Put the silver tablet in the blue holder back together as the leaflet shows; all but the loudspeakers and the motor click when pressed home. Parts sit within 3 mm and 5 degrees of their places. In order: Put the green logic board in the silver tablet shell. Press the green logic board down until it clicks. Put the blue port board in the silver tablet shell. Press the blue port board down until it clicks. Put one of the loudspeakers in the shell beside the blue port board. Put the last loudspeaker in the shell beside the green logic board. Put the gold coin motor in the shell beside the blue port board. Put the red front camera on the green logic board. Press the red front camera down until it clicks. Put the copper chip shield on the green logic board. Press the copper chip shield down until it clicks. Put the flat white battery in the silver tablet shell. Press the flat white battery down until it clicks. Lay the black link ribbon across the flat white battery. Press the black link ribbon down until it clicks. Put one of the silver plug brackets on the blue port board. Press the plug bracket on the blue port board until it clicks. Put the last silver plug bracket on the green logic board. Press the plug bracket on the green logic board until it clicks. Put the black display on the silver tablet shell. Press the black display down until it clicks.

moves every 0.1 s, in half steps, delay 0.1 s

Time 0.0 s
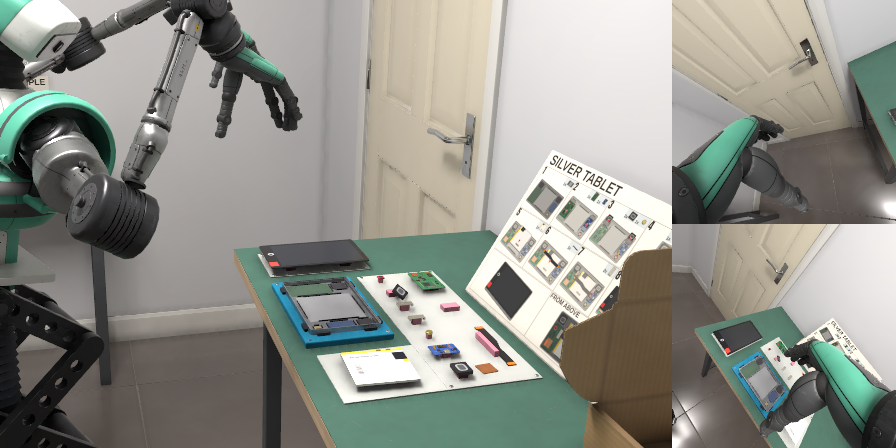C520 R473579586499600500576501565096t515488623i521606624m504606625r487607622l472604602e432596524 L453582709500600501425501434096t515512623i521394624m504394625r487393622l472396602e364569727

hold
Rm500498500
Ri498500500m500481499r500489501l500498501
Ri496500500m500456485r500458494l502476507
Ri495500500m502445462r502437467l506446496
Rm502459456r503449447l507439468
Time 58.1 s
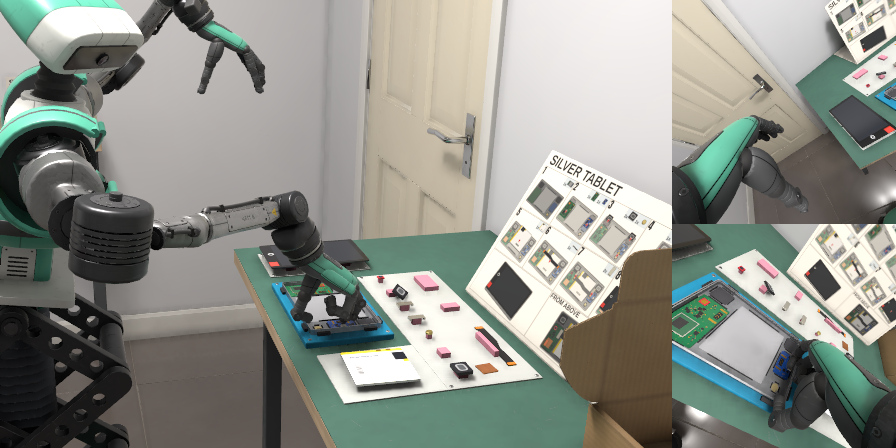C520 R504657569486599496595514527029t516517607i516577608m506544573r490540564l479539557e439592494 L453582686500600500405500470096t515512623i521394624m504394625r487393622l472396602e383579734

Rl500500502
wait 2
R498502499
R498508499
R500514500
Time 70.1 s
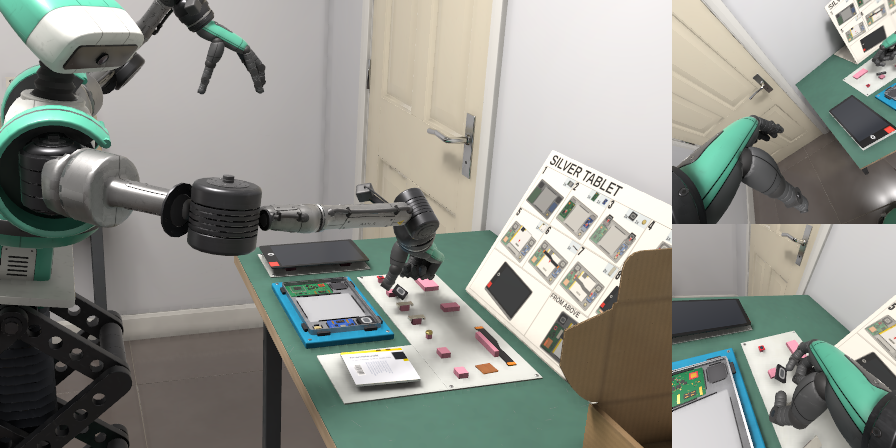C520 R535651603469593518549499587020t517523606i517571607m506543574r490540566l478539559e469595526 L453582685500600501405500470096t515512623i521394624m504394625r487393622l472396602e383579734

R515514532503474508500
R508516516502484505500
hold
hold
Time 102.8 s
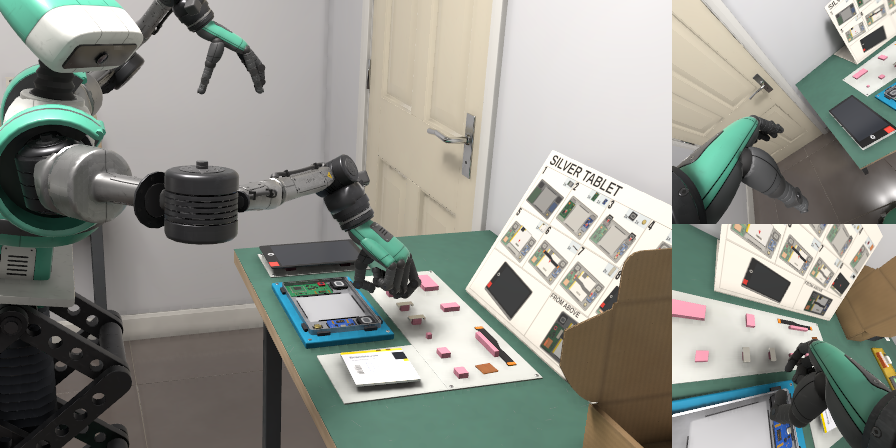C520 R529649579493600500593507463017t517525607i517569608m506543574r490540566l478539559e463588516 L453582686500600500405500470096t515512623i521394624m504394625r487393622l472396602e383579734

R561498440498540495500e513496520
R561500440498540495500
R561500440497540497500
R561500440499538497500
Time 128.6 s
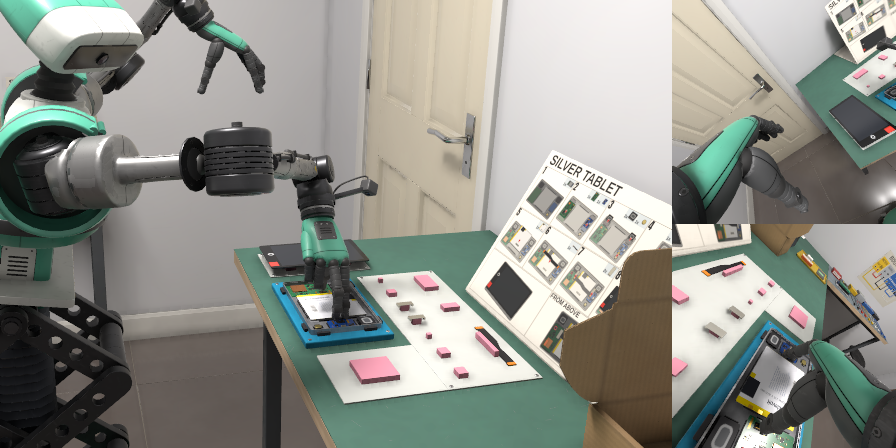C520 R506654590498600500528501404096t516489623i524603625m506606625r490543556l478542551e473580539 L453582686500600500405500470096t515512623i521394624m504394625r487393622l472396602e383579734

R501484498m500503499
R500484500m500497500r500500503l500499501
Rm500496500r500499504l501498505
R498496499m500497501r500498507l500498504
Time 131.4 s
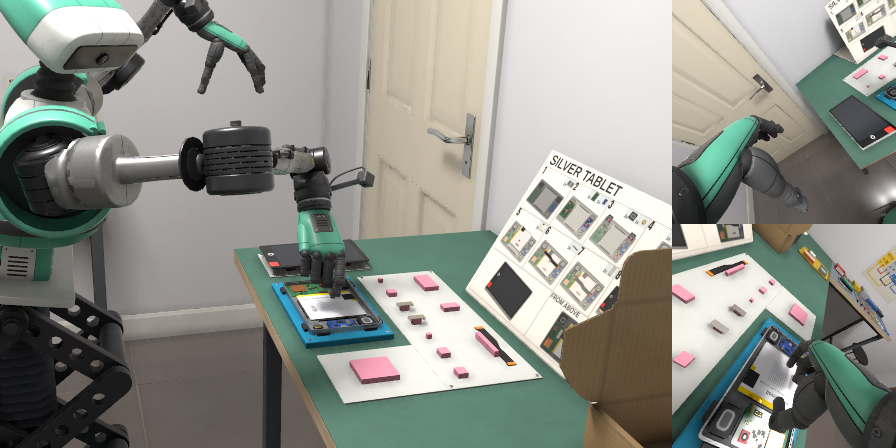C520 R505651593498600504528505404031t515516608i516580611m506544574r490540566l479539559e472580539 L453582686500600500405500470096t515512623i521394624m504394625r487393622l472396602e383579734

R494502509t500500499i500502499l500500501
R494500509504500500500t500501499i500501500m500500501r500500501
R494500509t500503499i500498499m500500499r500500499l500500499
R494500509504500501500t501505499i501495498m500500497r500500497l501500497
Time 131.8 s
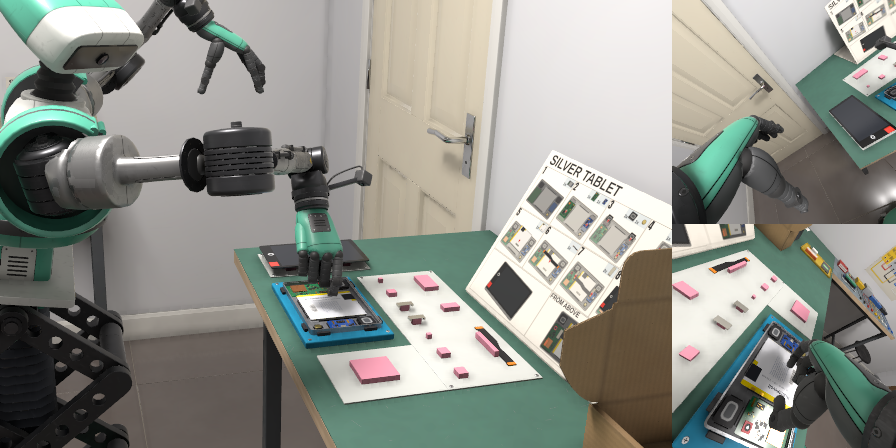C520 R504651595498600507528507404029t516517607i516579610m506544574r490540566l479539559e473580539 L453582686500600500405500470096t515512623i521394624m504394625r487393622l472396602e383579734

R495502507t500499500i500499498m500500501r500500501l501500500
R498500506502500501500m500500502r500500502
R499502504l500500502
R499504504
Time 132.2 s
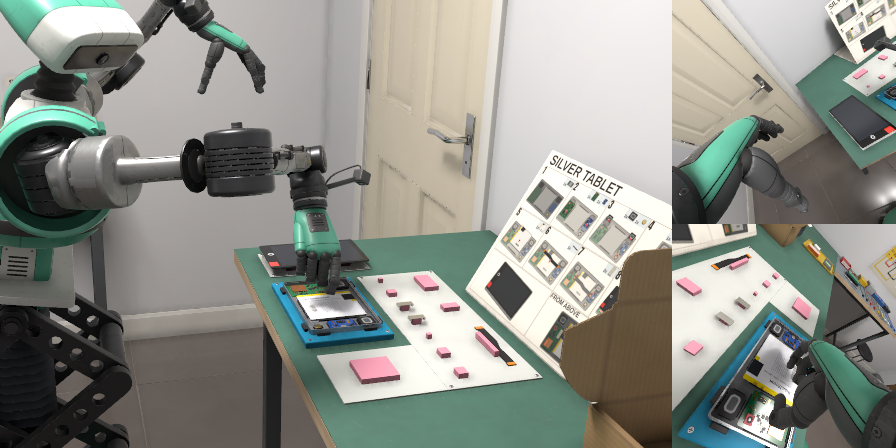C520 R503652596497600508528509404026t516519606i516576608m506544573r490540565l479539558e473580539 L453582686500600500405500470096t515512623i521394624m504394625r487393622l472396602e383579734

R497508501
R498514499
R500518500
R500522500
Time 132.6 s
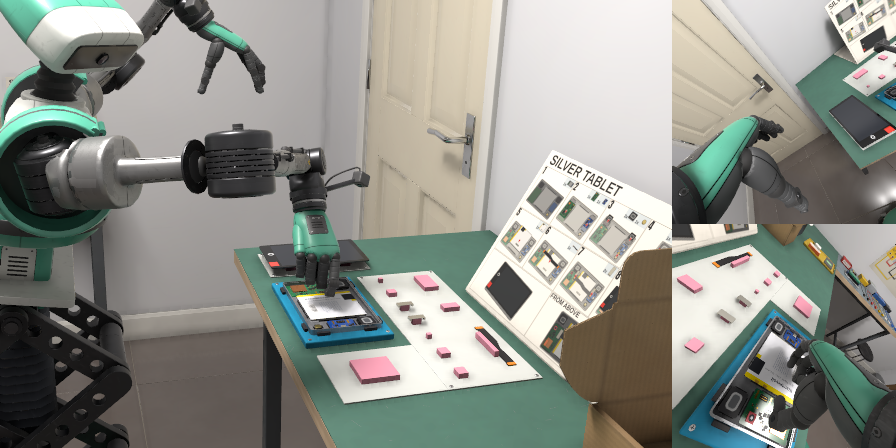C520 R502653597497600509528509404029t516517607i516578608m506544574r490540566l479539560e473581539 L453582686500600500405500470096t515512623i521394624m504394625r487393622l472396602e383579734

R500522500e501502503
R498522499
R498518499
R498518499
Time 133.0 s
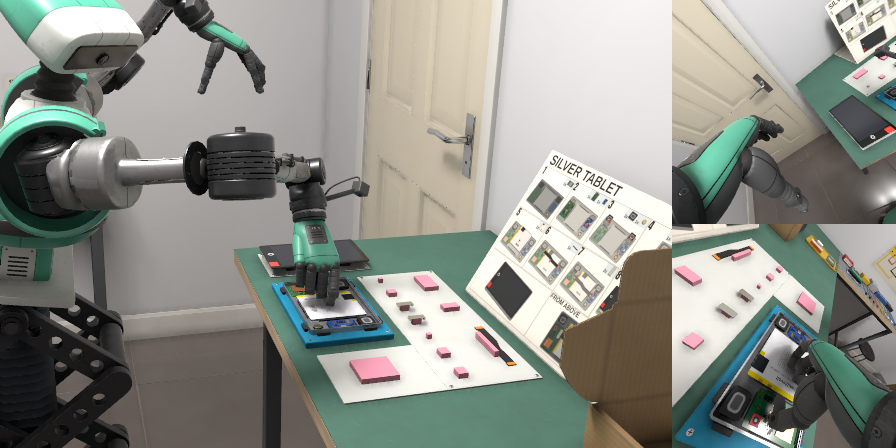C520 R502657596497600509528509404029t516517607i516577607m506544574r490540566l479539560e473582540 L453582686500600500405500470096t515512623i521394624m504394625r487393622l472396602e383579734

R498518499
hold
hold
Ri499501504
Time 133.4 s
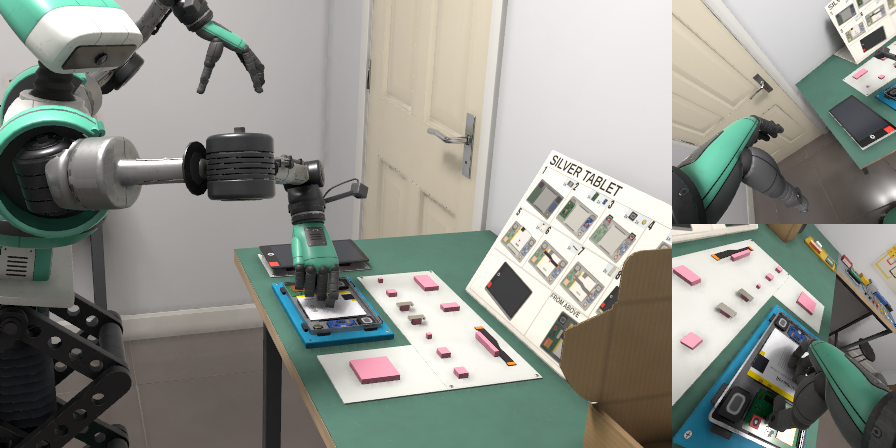C520 R502658596499600508528508404028t516517607i517576605m506544574r490540566l479539560e473583541 L452582685500600500405500470096t515512623i521394624m504394625r487393622l472396602e383579734

Ri499502504
R497508501t501504500i500498504
R497490501t501509500i500493503
R503470499503496503500t502512500i501489502
R517452490502488501500t501509500i501489501
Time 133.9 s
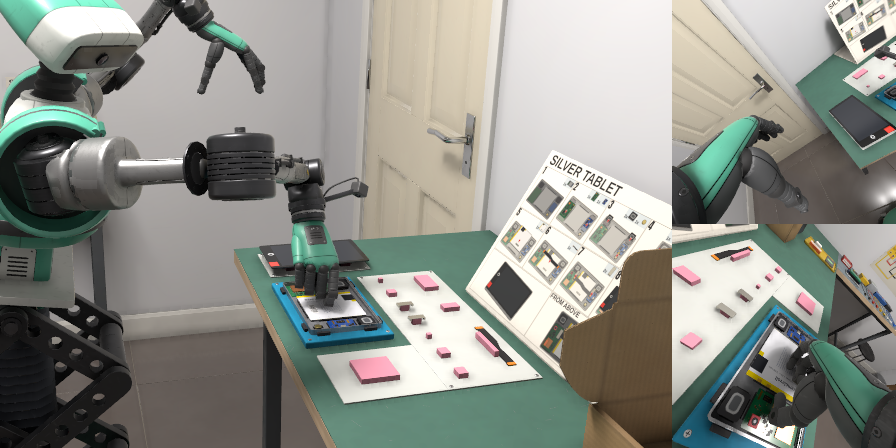C520 R502658596498600508528508404024t516521607i516574607m506544574r490540566l479539560e473582540 L452582685500600500405500470096t515512623i521394624m504394625r487393622l472396602e383579734

R534446479501478498500t501506500i501495500
R550464466501470498500i500497500
R560484459501464498500t499494500i500498499e485486464
R565498457499462497500t499494500i500499500
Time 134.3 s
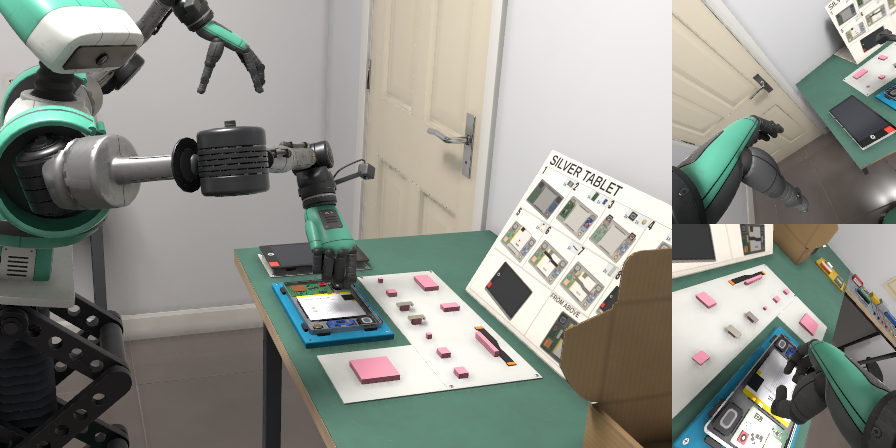C520 R508649593497600508541509409009t518530607i518565608m506544574r490540566l479539560e471579535 L452582686500600500405500470096t515512623i521394624m504394625r487393622l472396602e383579734

R564498459499462497500t500501500i500499500
R562502458499462497500t500502499i500498499m500500499r500500499
R562498458500462496500t500500499i500499500m501500500r499500500
R564500459500462496500t500501500m500500501
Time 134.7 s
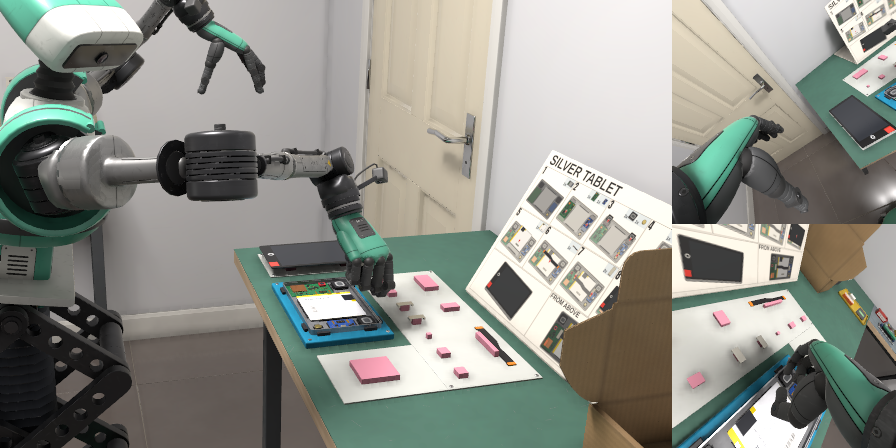C520 R523649583495600507566508425010t517528606i518563608m506544574r490540566l479539560e468579527 L453582686500600500405500470096t515512623i521394624m504394625r487393622l472396602e383579734

R562500458497462497500t500503499i500498499m500500499r500500499l500500499
R562500458497462497500t500503500i500500499m499500500r501500500l500499500
R561498460500462496500t500501500i500501500l501500500
R564498459500462496500t501501501i500501501m500500501r500500501l500500501e487504478
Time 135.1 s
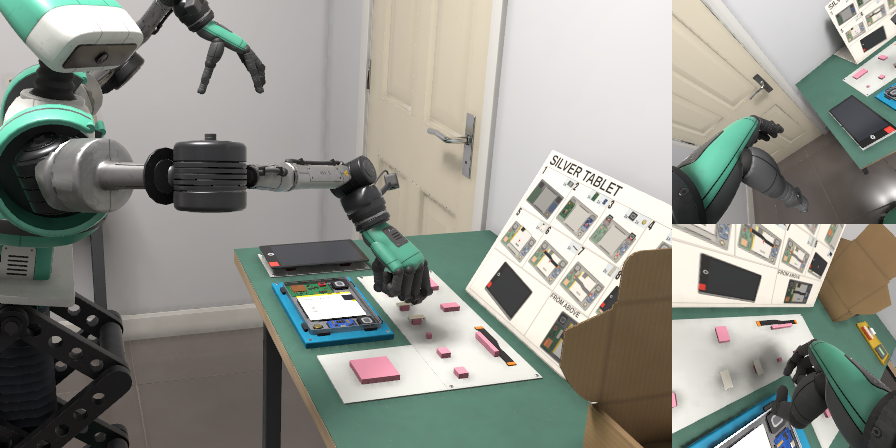C520 R536649574496600504584506446008t517530606i518562607m506543574r490540566l479539559e465580521 L453582686500600500405500470096t515512623i521394624m504394625r487393622l472396602e383579734

R564500459500462496500t500501500e490502483
R563500461499462497500
R563498461499462497500
R561498460500462496500
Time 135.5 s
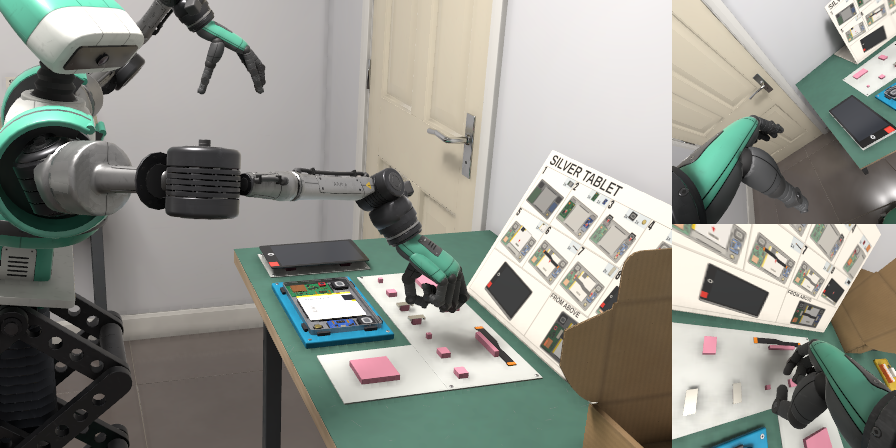C520 R549649566496600502595504470007t517531606i518563608m506543574r490540566l478539560e463582517 L453582686500600500405500470096t515512623i521394624m504394625r487393622l472396602e383579734

R562498458500462496500
R562500458500462496500
R563500461501462498500
R563500461499462497500
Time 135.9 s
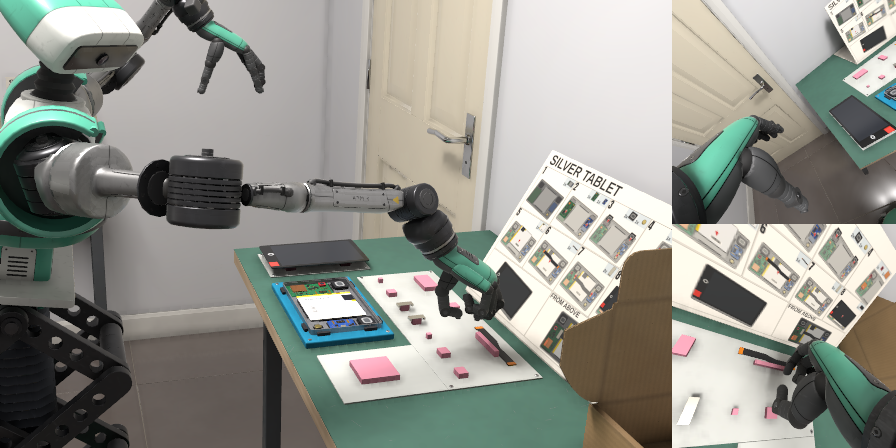C520 R560648559497600501600503493007t517531606i518563608m506543574r490540566l478539560e464585518 L453582685500600500405500470096t515512623i521394624m504394625r487393622l472396602e383579734

R562502463500462496500
R561510462500462496500
R550522466499466497500
R530536480499480497500
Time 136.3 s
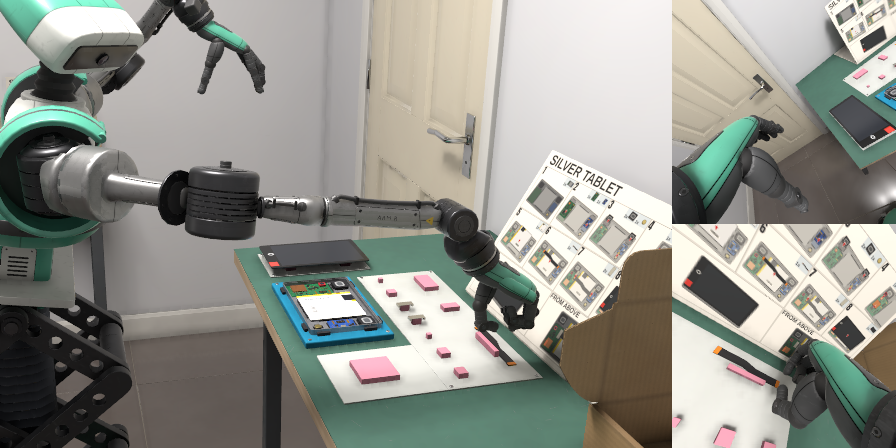C520 R574650550499600500597501523007t517531606i518563608m506543574r490540566l478539560e469590525 L453582685500600500405500470096t515512623i521394624m504394625r487393622l472396602e383579734

R514540493
R503524497
R500508500
R500500500500500500500
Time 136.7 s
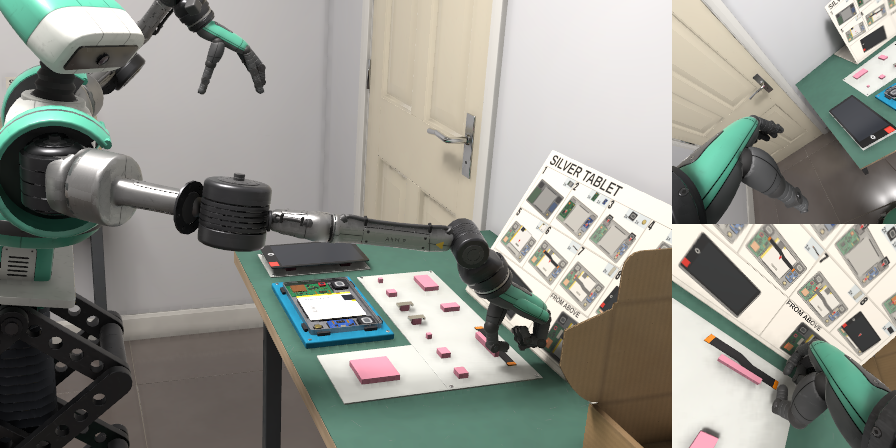C520 R577656548499600500596501528007t517531606i518563608m506543574r490540566l478539560e472597532 L453582686500600500405500470096t515512623i521394624m504394625r487393622l472396602e383579734

hold
hold
R500506500
R499514497
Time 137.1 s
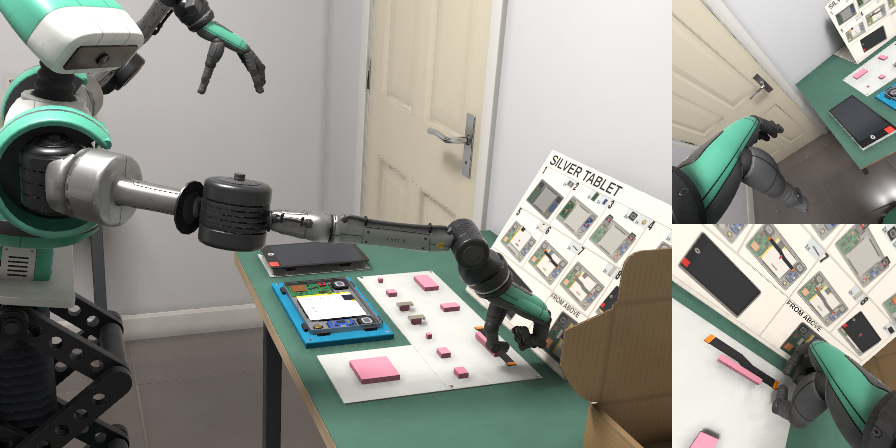C520 R577656548499600500596501528007t517531606i518563608m506543574r490540566l478539560e472597532 L453582686500600500405500470096t515512623i521394624m504394625r487393622l472396602e383579734

R498522499
R501526498
R500522500
R500516500
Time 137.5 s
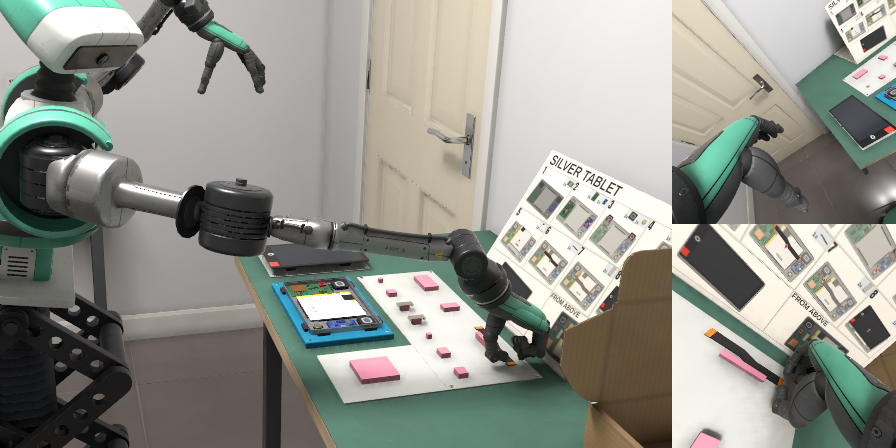C520 R577661547499600500596501528007t517531606i518563608m506543574r490540566l478539560e472599533 L453582685500600500405500470096t515512623i521394624m504394625r487393622l472396602e383579734

R500506500
hold
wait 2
Rt500504500i500495500
hold
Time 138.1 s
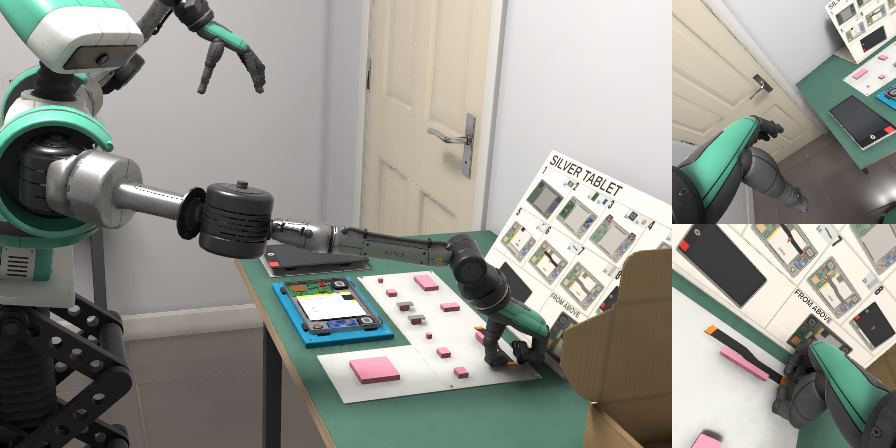C520 R577662548499600500596501528007t517531606i518563608m506543574r490540566l478539560e472600534 L453582686500600500405500470096t515512623i521394624m504394625r487393622l472396602e383579734

Rt500504500i500495500
Ri500495500
Rt500500499i500498499m500500499r500500499l500500499
Rt501502498i501496498m500500497r500500497l501500497
hold
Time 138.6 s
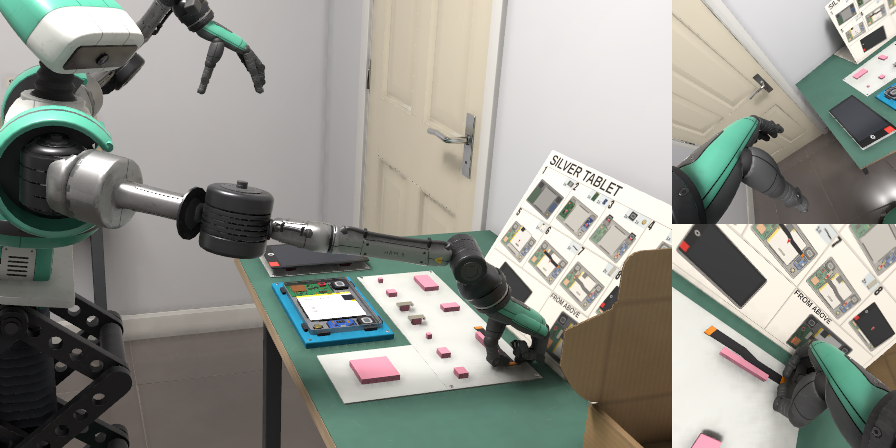C520 R577662548499600500596501528002t517534607i518559609m506543574r490540566l478539560e472600534 L453582686500600500405500470096t515512623i521394624m504394625r487393622l472396602e383579734

Rt501504498i501496498m500500497r500500497l501501497
Rt500504498m500500497r500500497l501500497
Rm500500497r500500497
Rm500500497r500500497l500500498
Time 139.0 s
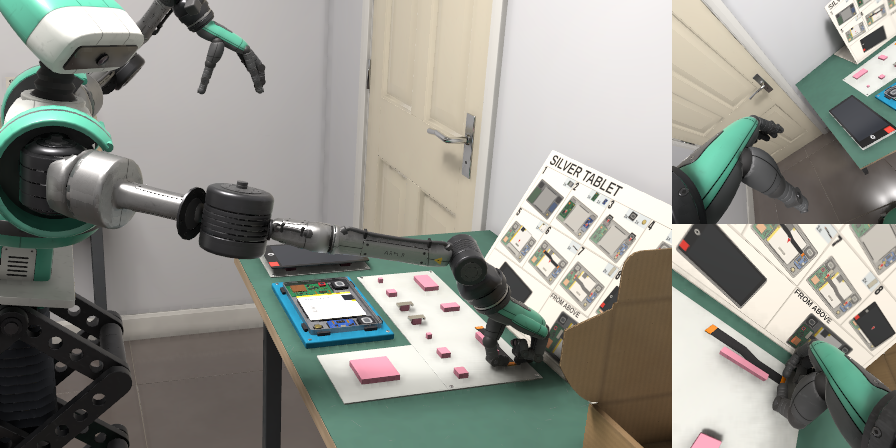C520 R577662547499600500596501528003t518534606i519558608m506543571r490540563l479540557e472600534 L453582686500600500405500470096t515512623i521394624m504394625r487393622l472396602e383579734

R500498500
Rm500500497r500501498l500501498
R499494502
R499488502
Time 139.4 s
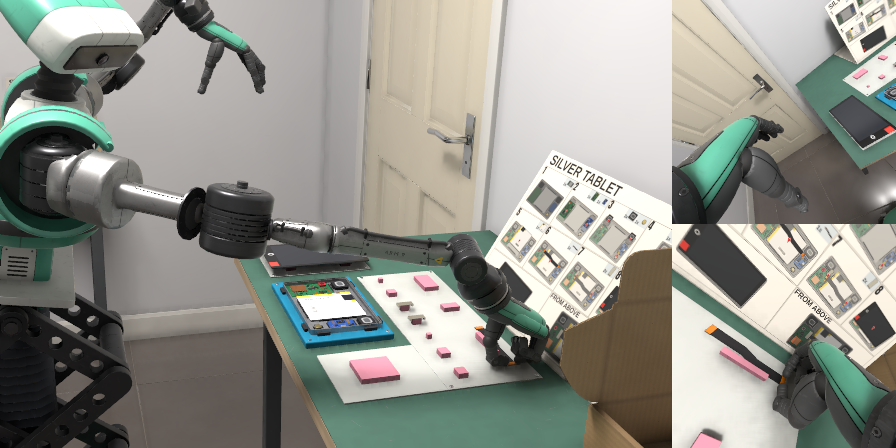C520 R577662547499600500596501528003t518534606i519558608m506544567r490540559l479540554e472600534 L453582686500600500405500470096t515512623i521394624m504394625r487393622l472396602e383579734

R500482500m500501499r499501499l500501499
R500478500
R500480500
hold
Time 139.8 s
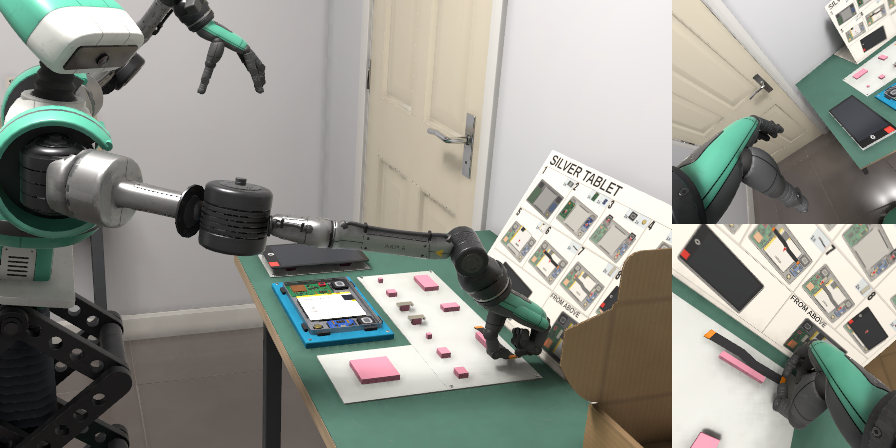C520 R577658548499600500596501529003t518534606i519558608m506544565r490541558l479541552e472598533 L453582686500600500405500470096t515512623i521394624m504394625r487393622l472396602e383579734

hold
hold
R498486499
R496472500
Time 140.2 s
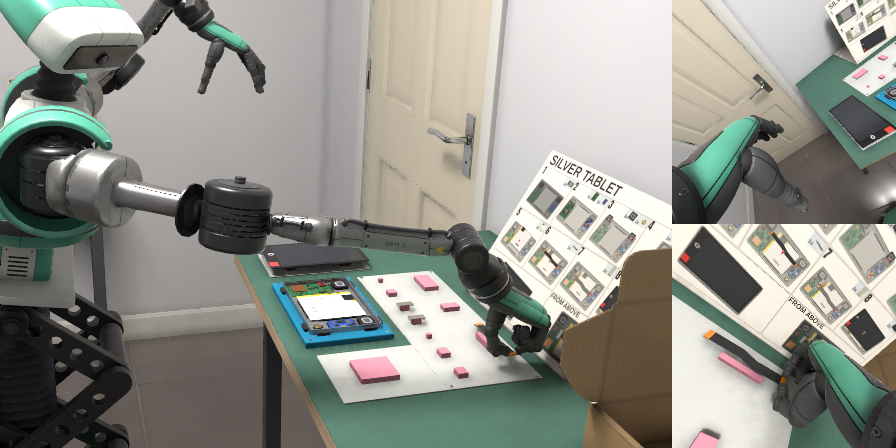C520 R577658548499600500596501528003t518534606i519558608m506544565r490542558l479541552e472598533 L453582686500600500405500470096t515512623i521394624m504394625r487393622l472396602e383579734

R477462508
R456464517502500501500
R437476522
R429490525504500501500
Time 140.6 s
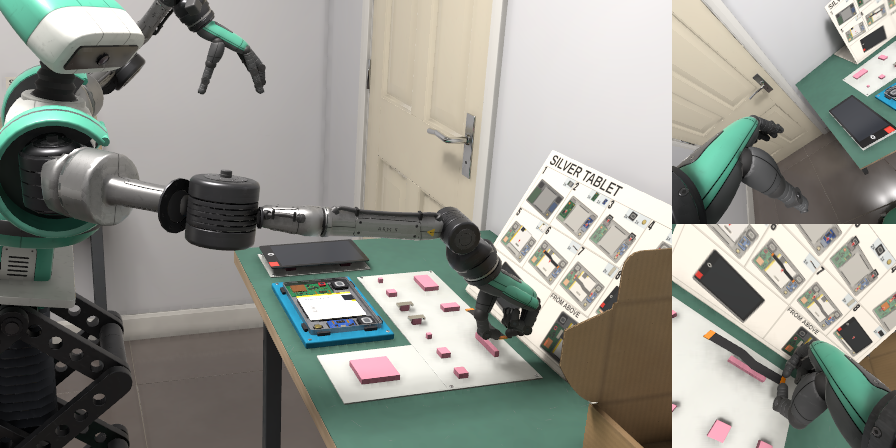C520 R571651550499600500596501528003t518534606i519558608m506544565r490542558l478541552e469593525 L453582686500600500405500470096t515512623i521394624m504394625r487393622l472396602e383579734

R426500528
R428500529503500503500e462486450
R428500529e467488459
R428500529503498503500e467492463
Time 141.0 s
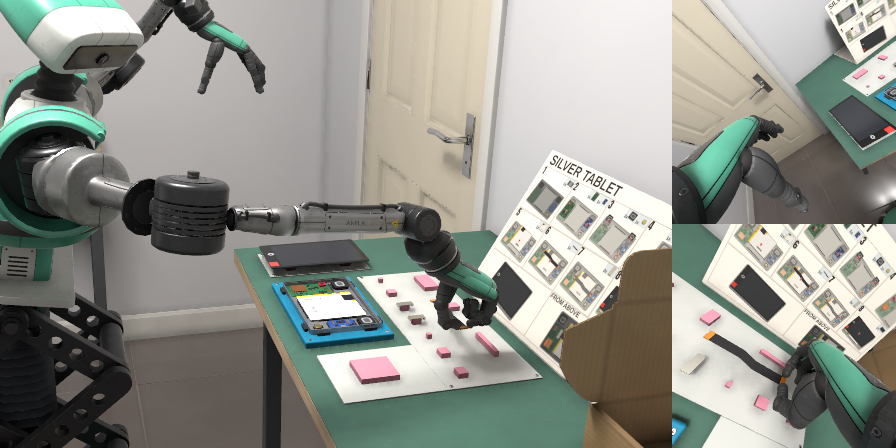C520 R558651555499600501596501528003t518534606i519558608m506544565r490542558l478541552e460590511 L453582685500600500405500470096t515512623i521394624m504394625r487393622l472396602e383579734

R426502528
R427500527503500503500
R427500527
R429500527503500503500
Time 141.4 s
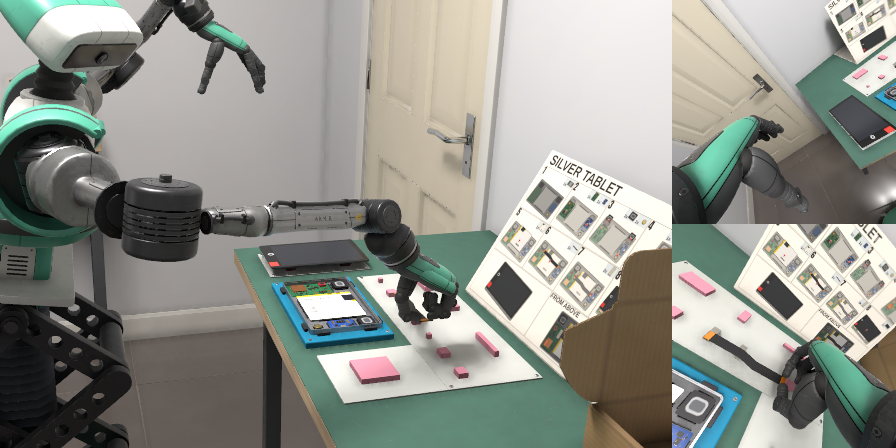C520 R542651561497600503596502528003t518534606i519558608m506544565r490542558l478541552e453589504 L453582685500600500405500470096t515512623i521394624m504394625r487393622l472396602e383579734

R428500529
R428500529503500503500
R429500527
R429500527503500503500
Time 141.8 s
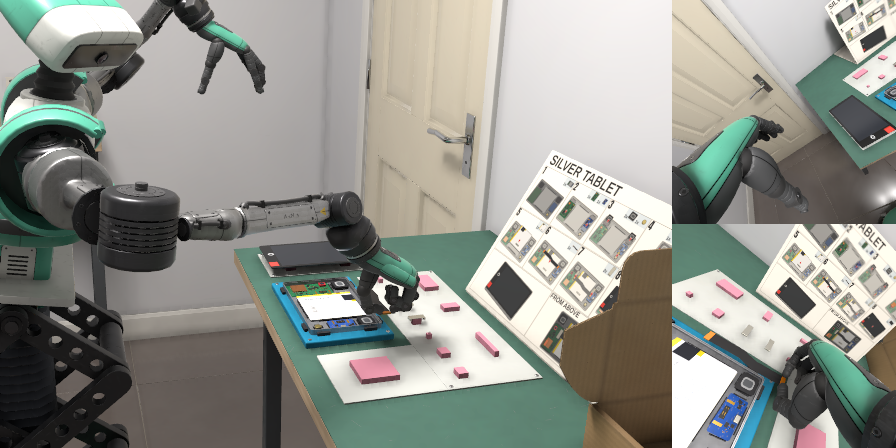C520 R527651567496600505596502528003t518534606i519558608m506544565r490542558l478541552e446590498 L453582686500600500405500470096t515512623i521394624m504394625r487393622l472396602e383579734

R429504527
R431506526
R449514518501500503500
R472518510
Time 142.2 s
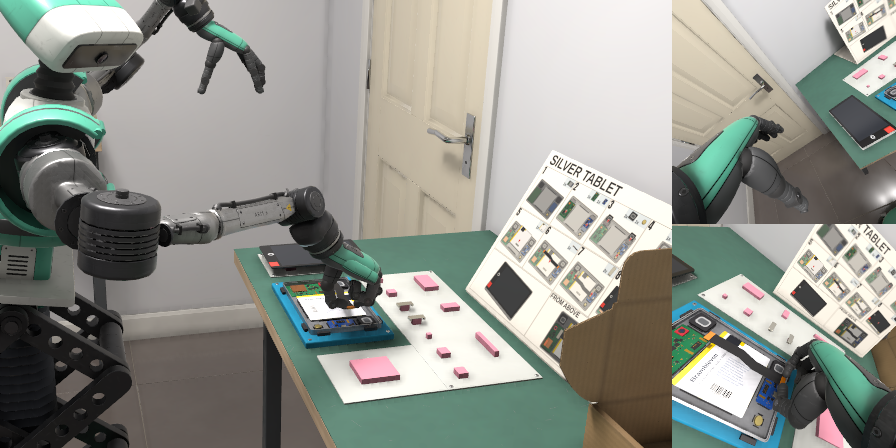C520 R514651572496600506596503528003t518534606i519558608m506544565r490542558l478541552e441592495 L453582686500600500405500470096t515512623i521394624m504394625r487393622l472396602e383579734

R490514504
R497506501
hold
hold
